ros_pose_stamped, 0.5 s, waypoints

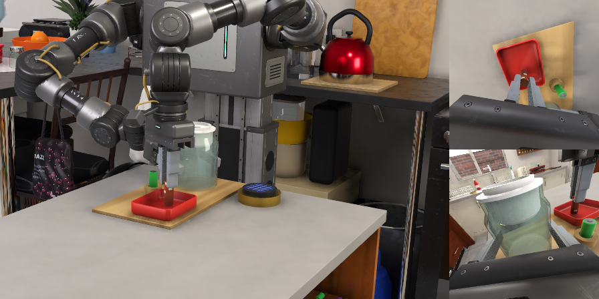R 473 192 935, 34 92 -18, 94 -35 0, 93. L 637 221 948, 0 0 -100, -48 -88 0, 16. Camera 1824 941 1363, -86 -44 -25, -46 89 3
right_pose: {position: {x: 0.4729, y: 0.1919, z: 0.9348}, orientation: {x: -0.630, y: -0.438, z: -0.525, w: 0.368}}
right_gripper: {position: 0.0933}
left_pose: {position: {x: 0.6370, y: 0.2211, z: 0.9482}, orientation: {x: -0.969, y: 0.246, z: 0.003, w: 0.000}}
left_gripper: {position: 0.0161}

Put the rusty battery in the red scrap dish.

right_pose: {position: {x: 0.4732, y: 0.1919, z: 0.9346}, orientation: {x: -0.628, y: -0.438, z: -0.527, w: 0.368}}
right_gripper: {position: 0.0820}
left_pose: {position: {x: 0.6374, y: 0.2212, z: 0.9417}, orientation: {x: -0.969, y: 0.246, z: 0.002, w: 0.001}}
left_gripper: {position: 0.0380}
